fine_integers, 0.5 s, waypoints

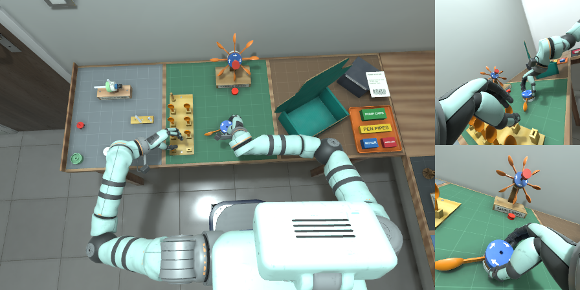R 496 87 31, 16 36 -92, 91 -41 0, 50, tips 13 5 105, 17 69 105, 3 67 105. L 414 281 120, -2 -60 -80, -75 53 -38, 21, tips 13 -22 104, 18 -56 105, 3 -56 105. Base. Camera 161 147 967, 27 -1 -96, -5 -100 0
49610,8684,3110,-24224,-15601,-4952,5046,1339,488,10468,1735,6886,10522,340,6704,10532,41399,28097,11968,11311,-25005,8176,2149,1255,-2204,10417,1759,-5627,10535,316,-5601,10518,0,0,0

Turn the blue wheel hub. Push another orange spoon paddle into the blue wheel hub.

49678,8646,4648,-22922,-17166,-4651,6540,1354,-238,10466,1739,7799,10520,338,7706,10529,41412,33362,10888,15344,-18764,8443,2166,1276,-2162,10454,1775,-5689,10489,318,-5610,10524,-7,5,1
